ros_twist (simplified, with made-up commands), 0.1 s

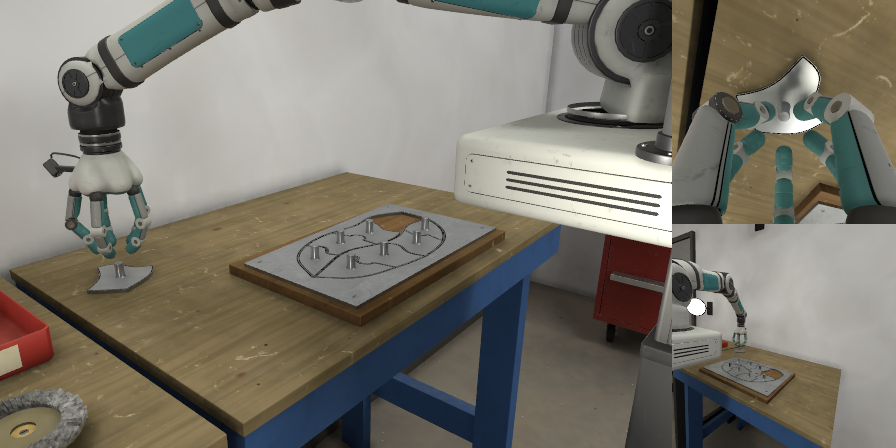R 672 386 64, 0 0 -100, -47 -89 0, 39, tips 0 -27 147, 27 -9 147, 17 23 147, -16 22 147, -26 -9 147. Base. Camera -162 757 380, 65 -69 -32, -73 -68 -1

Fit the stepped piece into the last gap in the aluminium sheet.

twist: {linear: {x: 0.003, y: 0.000, z: -0.100}, angular: {x: 0.00, y: 0.00, z: 0.00}}
gripper: {position: 0.030}
thumb: {thumb_x: 0.000, thumb_y: 0.011, thumb_z: 0.000}
index: {index_x: -0.012, index_y: 0.003, index_z: 0.000}
middle: {middle_x: -0.007, middle_y: -0.010, middle_z: 0.000}
ring: {ring_x: 0.007, ring_y: -0.010, ring_z: 0.000}
little: {little_x: 0.012, little_y: 0.004, little_z: 0.000}
cmd_vel: {linear: {x: 0.000, y: 0.000}, angular: {z: 0.00}}
